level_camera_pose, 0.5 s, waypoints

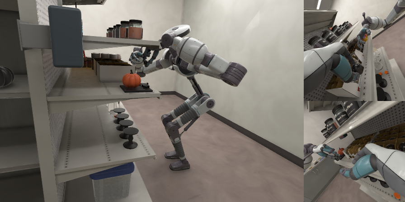R -85 138 1595, 57 45 -69, -75 -6 -66, 60, tips 61 30 150, 30 90 155, 6 130 155. L -34 113 1351, -41 90 16, 57 39 -72, 21, tips 21 -29 153, 23 -84 155, 9 -56 79. Camera 1217, 2 29 96, 100 -7 0
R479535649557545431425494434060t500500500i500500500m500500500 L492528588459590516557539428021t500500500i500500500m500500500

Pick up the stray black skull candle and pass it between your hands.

R480531641555546430422498437060 L487520616476595520558531425006t501487497i502511498
